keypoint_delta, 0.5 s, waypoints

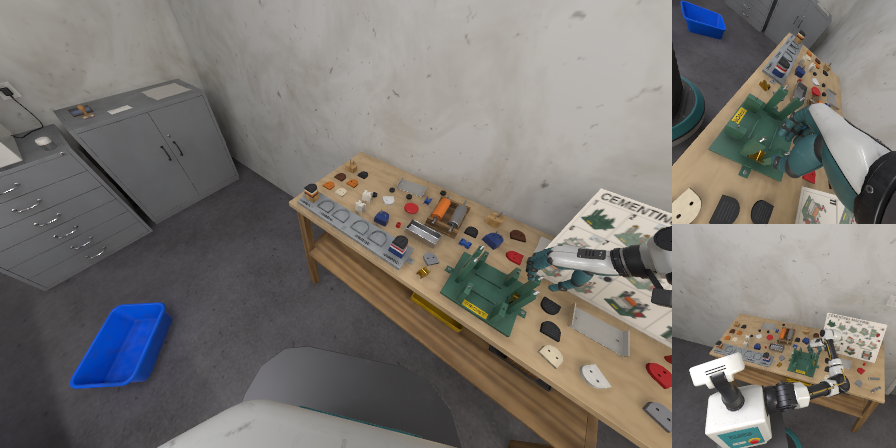R 524 531 261, -3 100 -3, -74 0 68, 30, tips 15 24 124, 21 69 125, 4 69 125, -12 70 122, -28 72 109. Base. Camera 687, -1 76 65, 100 1 0

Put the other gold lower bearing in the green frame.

R479446500514500509509500517t500499500i500500500m500500500r500500500l500500500 B500500500
